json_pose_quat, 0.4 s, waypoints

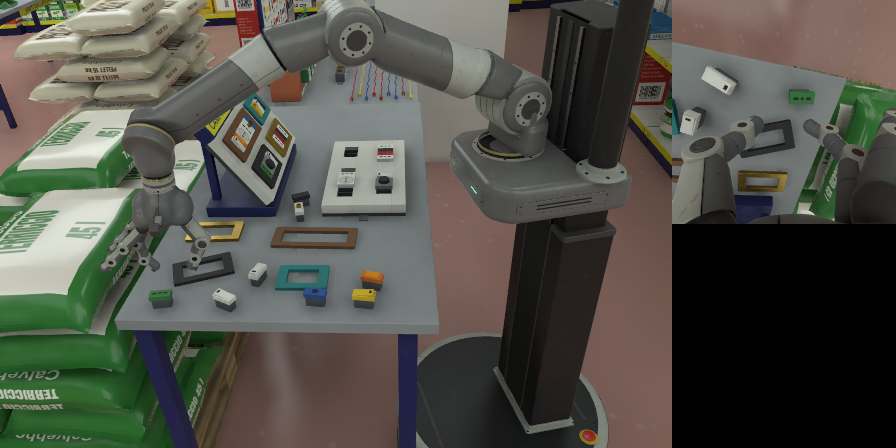R 790 59 95, 8 -1 -100, 99 -11 8, 54, tips 0 -40 175, 30 125 157, 0 37 178, -30 125 157. Base. Camera 567 1040 773, -10 -83 -55, -98 16 -7
{"arm": {"position": [0.790, 0.059, 0.095], "rotation": [0.033, 0.744, 0.666, 0.027], "gripper": 0.054, "thumb": [0.000, -0.040, 0.175], "index": [0.030, 0.125, 0.157], "middle": [0.000, 0.037, 0.178], "ring": [-0.030, 0.125, 0.157]}, "base": [0.000, 0.000, 0.000]}

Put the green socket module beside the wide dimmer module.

{"arm": {"position": [0.828, 0.078, 0.077], "rotation": [0.037, 0.741, 0.669, 0.036], "gripper": 0.055, "thumb": [0.000, -0.041, 0.175], "index": [0.030, 0.124, 0.157]}}
